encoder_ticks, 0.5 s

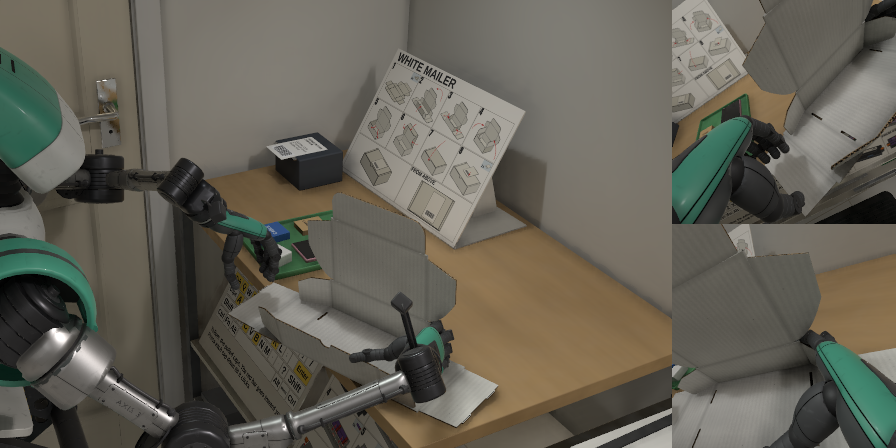R joints 52 18 5 69 72 -87 6, 633 -189 870, -24 83 -51, 97 26 -5, 96, tips 20 -37 106, 21 130 106, 4 131 108, -13 131 105, -30 124 84. L joints 73 38 -60 127 40 -99 79, 482 49 895, 2 -15 -99, -99 -11 0, 50, tips 15 -14 124, 21 -79 125, 4 -80 125, -12 -80 122, -28 -84 110. Torso joints 166. Base. Camera -11 -1390 1834, 36 80 -48, 92 -40 2
2639,2249,2109,2828,2866,1059,2117,96,20,-37,106,21,130,106,4,131,108,-13,131,105,-30,124,84,2880,2477,1367,3493,2500,925,2949,50,15,-14,124,21,-79,125,4,-80,125,-12,-80,122,-28,-84,110,166,0,0,2048

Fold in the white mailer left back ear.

2617,2237,2116,2836,2867,1084,2093,96,1,-29,110,21,128,108,4,131,108,-13,130,104,-30,124,84,2883,2476,1368,3488,2507,924,2941,50,15,-14,124,21,-79,125,4,-79,125,-12,-80,122,-28,-82,109,165,0,0,2048
